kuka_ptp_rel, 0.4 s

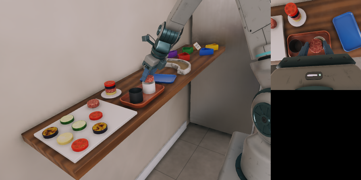R joints 47 27 15 111 26 19 128, 556 -277 88, 50 -4 -86, -9 -100 0, 50. Torso joints 533. Camera 115 419 414, 54 -73 -43, -83 -56 -10

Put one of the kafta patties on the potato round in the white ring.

PTP_REL {A1 0.42, A2 2.62, A3 0.12, A4 -1.48, A5 0.25, A6 -0.92, A7 -1.21}
GRIP(49.1)
